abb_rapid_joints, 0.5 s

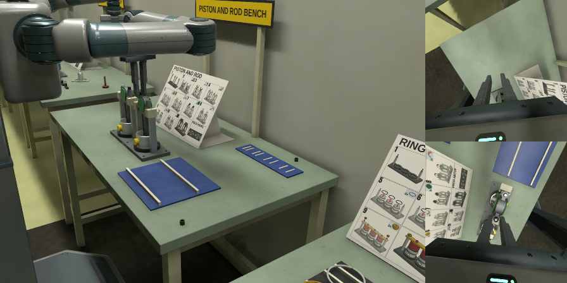R joints 91 25 -85 131 94 -94 5, 417 -56 240, 0 0 -100, -98 -19 0, 21. L joints 115 66 -102 117 104 -95 123, 499 384 326, 0 -1 -100, 96 -29 0, 26. Torso joints 801. Base. Camera -129 -1360 604, 52 77 -38, 83 -56 1
T_ROB_R: MoveAbsJ [90.8,24.9,-84.5,130.5,94.0,-93.8,5.1], vmax, fine, tool0;
T_ROB_R: g_MoveTo 21.2;
T_ROB_L: MoveAbsJ [115.3,66.4,-101.9,116.7,104.0,-95.2,123.2], vmax, fine, tool0;
T_ROB_L: g_MoveTo 26.0;
Set_torso [801.2];
Set_base [0.0,0.0,0.0];

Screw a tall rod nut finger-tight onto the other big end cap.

T_ROB_R: MoveAbsJ [89.0,24.7,-82.6,130.5,93.5,-95.8,-69.9], vmax, fine, tool0;
Set_base [0.1,-0.1,0.0];
